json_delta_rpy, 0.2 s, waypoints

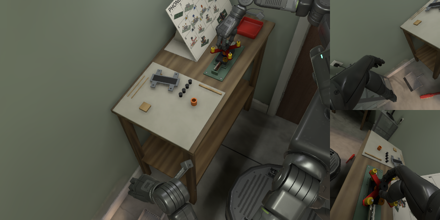R 531 -320 921, 2 4 -100, 28 96 4, 23, tips 15 27 124, 24 64 125, 6 66 125, -10 42 56, -22 42 51. L 396 428 987, 0 0 -100, -100 0 0, 96, tips 15 12 123, 21 -106 124, 4 -106 125, -13 -107 122, -28 -104 102. Base. Camera 114 592 1926, 38 -40 -84, -82 -57 -10

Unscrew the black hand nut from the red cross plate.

{"right": {"position": {"x": 0.3, "y": 0.5, "z": -0.7}, "rotation": {"roll": 0.1, "pitch": 0.3, "yaw": -0.1}, "grip": 0.08, "thumb": {"thumb_x": 0.2, "thumb_y": 15.3, "thumb_z": -4.0}, "index": {"index_x": -1.6, "index_y": -8.7, "index_z": -2.6}, "middle": {"middle_x": -0.4, "middle_y": -7.0, "middle_z": -3.0}, "ring": {"ring_x": -0.2, "ring_y": 0.2, "ring_z": -0.3}, "little": {"little_x": 0.4, "little_y": 0.0, "little_z": -0.1}}, "left": {"position": {"x": -0.3, "y": 0.1, "z": 0.0}}, "base": {"forward": 0.0, "left": -0.1, "turn_left": 0.0}}
